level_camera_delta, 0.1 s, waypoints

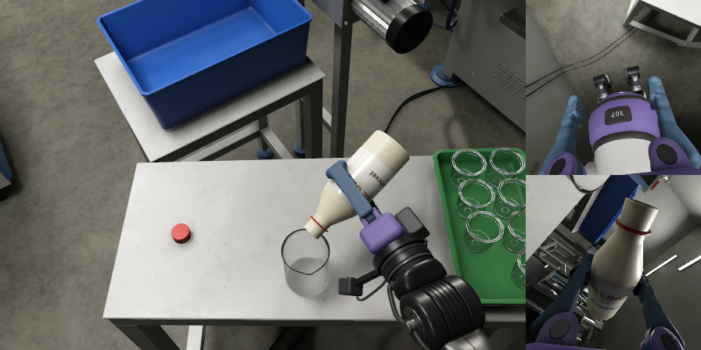R 67 580 377, -39 10 92, -44 -90 -9, 57. L -368 387 24, 0 100 0, 87 0 50, 100. Camera 747, -8 82 57, 100 9 0

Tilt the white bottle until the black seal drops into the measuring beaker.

R490495496510498480493 L500500500
